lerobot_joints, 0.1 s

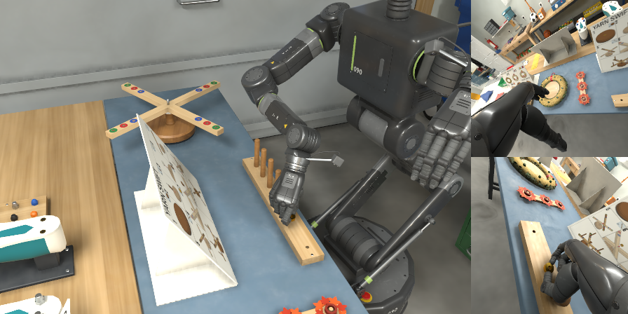R joints 66 2 -89 87 32 -66 57, 442 162 25, 0 1 -100, 82 57 0, 7, tips 18 31 106, 18 62 108, 6 44 65, -10 41 58, -21 40 52. L joints 103 91 -59 115 83 -97 37, 362 465 384, 0 0 -100, -96 -29 0, 96, tips 15 12 123, 21 -106 124, 4 -106 125, -13 -107 122, -28 -104 102. Torso joints 261. Base. Camera 990 866 852, -39 -72 -58, -88 47 0
{"right_j1.pos": 66.0, "right_j2.pos": 1.7, "right_j3.pos": -88.6, "right_j4.pos": 86.7, "right_j5.pos": 32.1, "right_j6.pos": -65.9, "right_j7.pos": 57.0, "right_grip.pos": 8, "right_thumb_x.pos": 17.8, "right_thumb_y.pos": 30.5, "right_thumb_z.pos": 106.3, "right_index_x.pos": 17.8, "right_index_y.pos": 62.3, "right_index_z.pos": 107.6, "right_middle_x.pos": 6.2, "right_middle_y.pos": 43.6, "right_middle_z.pos": 64.5, "right_ring_x.pos": -9.5, "right_ring_y.pos": 40.8, "right_ring_z.pos": 57.9, "right_little_x.pos": -21.3, "right_little_y.pos": 40.3, "right_little_z.pos": 52.4, "left_j1.pos": 102.5, "left_j2.pos": 91.5, "left_j3.pos": -59.1, "left_j4.pos": 115.5, "left_j5.pos": 82.8, "left_j6.pos": -97.0, "left_j7.pos": 37.3, "left_grip.pos": 100, "left_thumb_x.pos": 15.1, "left_thumb_y.pos": 12.0, "left_thumb_z.pos": 123.1, "left_index_x.pos": 21.1, "left_index_y.pos": -105.7, "left_index_z.pos": 124.2, "left_middle_x.pos": 4.0, "left_middle_y.pos": -106.2, "left_middle_z.pos": 125.3, "left_ring_x.pos": -12.5, "left_ring_y.pos": -106.9, "left_ring_z.pos": 121.6, "left_little_x.pos": -28.1, "left_little_y.pos": -104.4, "left_little_z.pos": 102.2, "t1.pos": 260.9, "forward.pos": 0.0, "left.pos": 0.0, "turn_left.pos": 0.0}

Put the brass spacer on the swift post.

{"right_j1.pos": 68.9, "right_j2.pos": 2.1, "right_j3.pos": -86.4, "right_j4.pos": 89.6, "right_j5.pos": 35.1, "right_j6.pos": -69.5, "right_j7.pos": 56.4, "right_grip.pos": 0, "right_thumb_x.pos": 17.8, "right_thumb_y.pos": 33.0, "right_thumb_z.pos": 104.8, "right_index_x.pos": 18.8, "right_index_y.pos": 58.3, "right_index_z.pos": 106.1, "right_middle_x.pos": 6.2, "right_middle_y.pos": 44.5, "right_middle_z.pos": 63.5, "right_ring_x.pos": -10.5, "right_ring_y.pos": 42.3, "right_ring_z.pos": 56.4, "right_little_x.pos": -20.9, "right_little_y.pos": 40.2, "right_little_z.pos": 52.4, "left_j1.pos": 102.5, "left_j2.pos": 91.5, "left_j3.pos": -59.1, "left_j4.pos": 115.5, "left_j5.pos": 82.8, "left_j6.pos": -97.0, "left_j7.pos": 37.3, "left_grip.pos": 100, "left_thumb_x.pos": 15.1, "left_thumb_y.pos": 12.0, "left_thumb_z.pos": 123.1, "left_index_x.pos": 21.1, "left_index_y.pos": -105.7, "left_index_z.pos": 124.2, "left_middle_x.pos": 4.0, "left_middle_y.pos": -106.2, "left_middle_z.pos": 125.3, "left_ring_x.pos": -12.5, "left_ring_y.pos": -106.9, "left_ring_z.pos": 121.6, "left_little_x.pos": -28.1, "left_little_y.pos": -104.4, "left_little_z.pos": 102.2, "t1.pos": 261.1, "forward.pos": 0.0, "left.pos": 0.0, "turn_left.pos": 0.0}
